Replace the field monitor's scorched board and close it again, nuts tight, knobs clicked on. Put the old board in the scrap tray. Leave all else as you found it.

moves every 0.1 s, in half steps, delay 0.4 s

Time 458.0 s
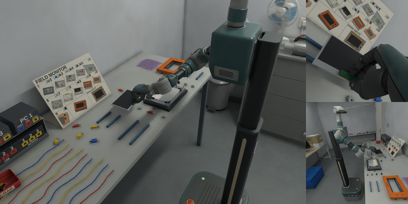C535 R476709553468593520420462547004t515538624i524556626m506558625r490543556l478542551e566668595

R587500551e584470548
R587500551500500497500e588464546
R588500552t504518493m499490495e589456542
R588500552499502499500e590450538
R587500551499502499500e592444534
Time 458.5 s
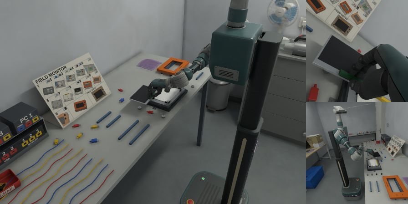C535 R497709566469593519420464547004t515538624i524556626m506558625r490543556l478542551e588663610

R582506547500500497500e586444525
R556526531500500497500e557466512
R529542513e524492501
R509538503
R503520500
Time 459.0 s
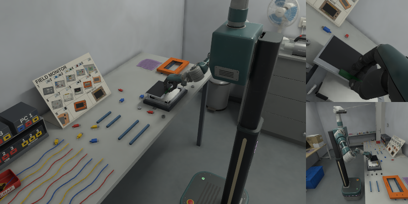C535 R521709581470594518420465548004t515537624i524556626m506557625r490543556l478542551e611650620

R501506499
hold
hold
hold
hold
